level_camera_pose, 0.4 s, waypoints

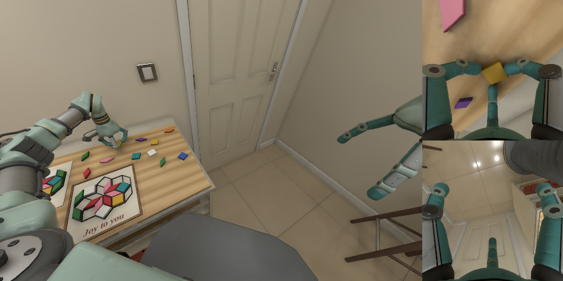R 338 225 171, 0 100 0, -96 0 27, 142, tips 0 -82 147, 71 41 147, -71 41 147. L -472 506 508, 0 100 0, -100 0 -4, 40, tips 0 28 133, 25 -14 133, -24 -14 133. Base. Camera 524, 0 68 73, 100 0 0
R584556293500600500404500527142t500500500i500500500m500500500 L382626377500600500400500496040t500500500i500500500m500500500 B500500500

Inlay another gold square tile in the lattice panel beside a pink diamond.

L382627377500600500400500496021t500496500i495502499m505502499
